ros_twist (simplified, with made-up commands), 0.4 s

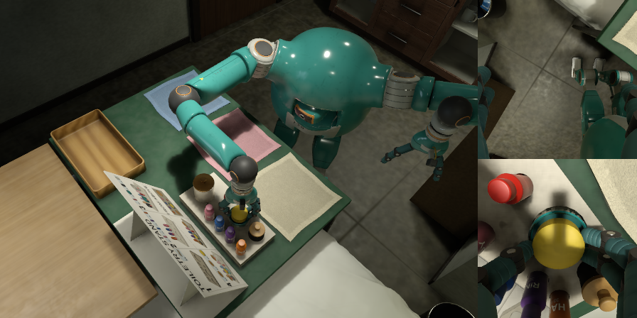R 560 -141 65, 0 0 -100, -38 93 0, 45, tips 0 -31 145, 12 31 146, -12 30 147. L 331 301 223, 0 0 -100, 0 -100 0, 126, tips 0 75 145, 12 -74 147, -12 -74 147. Base. Camera 1060 -30 1057, -57 -14 -81, -31 95 5

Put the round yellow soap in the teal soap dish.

right_twist: {linear: {x: 0.000, y: 0.000, z: -0.006}, angular: {x: 0.00, y: 0.00, z: 0.00}}
right_gripper: {position: 0.030}
right_thumb: {thumb_x: 0.000, thumb_y: -0.005, thumb_z: 0.002}
right_index: {index_x: 0.000, index_y: 0.000, index_z: 0.000}
right_middle: {middle_x: 0.000, middle_y: 0.000, middle_z: 0.000}
left_twist: {linear: {x: 0.000, y: 0.000, z: 0.000}, angular: {x: 0.00, y: 0.00, z: 0.00}}
left_gripper: {position: 0.126}
left_thumb: {thumb_x: 0.000, thumb_y: 0.000, thumb_z: 0.000}
left_index: {index_x: 0.000, index_y: 0.000, index_z: 0.000}
left_middle: {middle_x: 0.000, middle_y: 0.000, middle_z: 0.000}
cmd_vel: {linear: {x: 0.000, y: 0.000}, angular: {z: 0.000}}
